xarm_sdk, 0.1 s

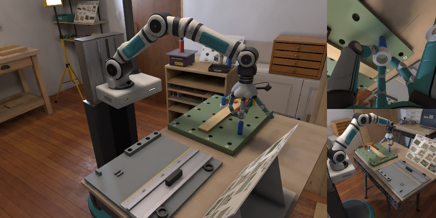R 699 193 997, 0 -1 -100, -16 -99 1, 33, tips 0 -23 146, 117 -38 125, 15 20 147, -14 20 147, -117 -38 125. Base. Camera 1155 -700 1523, -65 60 -46, 70 72 -5
arm.set_servo_cartesian([699.0, 192.9, 997.4, 179.6, -0.1, -8.9])
arm.set_gripper_position(176)
arm.move_thumb(0.0, -23.1, 146.4)
arm.move_index(117.0, -37.9, 124.9)
arm.move_middle(14.6, 20.4, 147.0)
arm.move_ring(-14.3, 20.2, 146.9)
arm.move_little(-117.4, -37.8, 124.5)
base.move(0.0, 0.0, 0.0)

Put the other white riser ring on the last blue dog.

arm.set_servo_cartesian([699.9, 195.1, 984.3, 179.9, -0.2, -8.7])
arm.set_gripper_position(98)
arm.move_thumb(0.0, -13.9, 142.0)
arm.move_index(117.3, -37.9, 124.6)
arm.move_middle(7.6, 12.0, 142.6)
arm.move_ring(-7.1, 12.4, 142.7)
arm.move_little(-117.6, -37.8, 124.3)
